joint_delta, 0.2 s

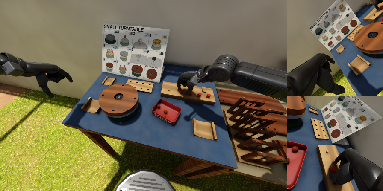R joints 103 49 -96 102 77 -51 25, 562 -154 55, 0 0 -100, 83 56 0, 19, tips 15 23 125, 15 70 125, 6 43 74, -10 40 66, -22 39 60. L joints 107 90 -81 115 92 -69 9, 443 397 152, 0 0 -100, -95 30 0, 56, tips 15 2 124, 15 -95 125, 6 -44 74, -10 -40 66, -21 -39 60. Torso joints 187. Base. Head 6 40. Camera 155 9 466, 65 7 -76, 10 -100 -1

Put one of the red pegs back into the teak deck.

R495500498500494504502500t501500499i500500500m500500500r500500500l500500500 L500500500500500501500499t500500500i500500500m500500500r500500500l499500499 B500500500
